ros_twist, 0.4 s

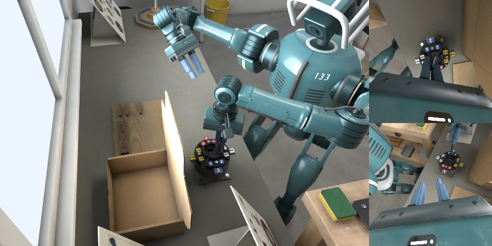R 338 -275 277, 0 71 -70, 100 0 0, 28. L 462 -64 184, 0 1 -100, 49 -87 -1, 5. Base. Camera 985 250 878, -52 -47 -71, -68 74 2

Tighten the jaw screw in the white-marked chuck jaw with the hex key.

right_twist: {linear: {x: 0.000, y: 0.000, z: 0.000}, angular: {x: 0.00, y: 0.00, z: 0.00}}
right_gripper: {position: 0.028}
left_twist: {linear: {x: -0.032, y: -0.008, z: 0.002}, angular: {x: 0.01, y: -0.02, z: 2.17}}
left_gripper: {position: 0.000}
cmd_vel: {linear: {x: 0.000, y: 0.000}, angular: {z: 0.000}}
